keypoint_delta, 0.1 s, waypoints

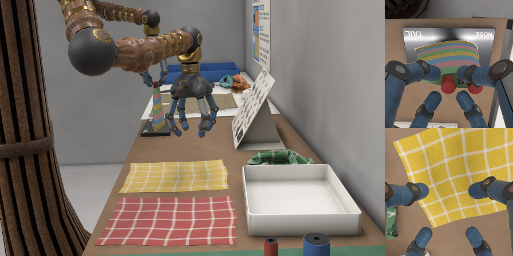R -13 363 1364, 1 100 0, -47 0 88, 85, tips 0 -52 179, 51 0 179, 0 52 179, -52 0 179. L -183 304 1988, 0 100 0, -70 0 72, 40, tips 0 30 179, 30 0 179, 0 -30 178, -30 0 179. Base. Camera 522, -1 26 97, 100 4 0

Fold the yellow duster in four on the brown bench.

R500500500499500503502501495t500500500i500500500m500500500r500501500 L499486500503499496497499503t500501500i500500500m499500500r500500500
